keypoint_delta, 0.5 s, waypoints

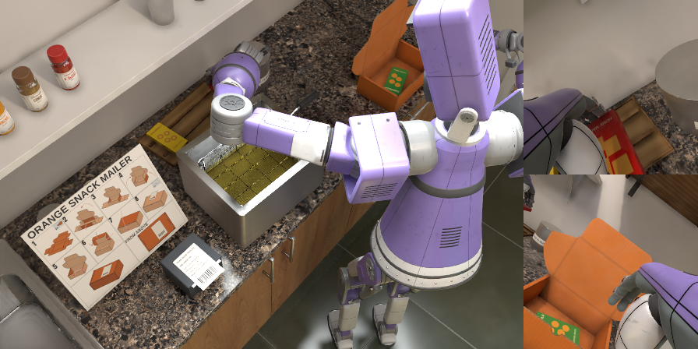R 592 1122 1192, -32 91 25, -72 -41 56, 73, tips 15 3 125, 21 91 125, 4 91 125, -13 91 122. L -107 1191 1118, 6 100 0, 77 -5 -63, 96, tips 15 24 117, 21 -112 120, 4 -112 122, -12 -112 118. Base. Camera 2234, 0 83 55, 100 1 0

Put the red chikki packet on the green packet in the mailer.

R500500500496498502503501497t500500500i500500500m500500500r500500500 L620457511485502493512496520t498491503i499512504m500507502r500502501 B500500500
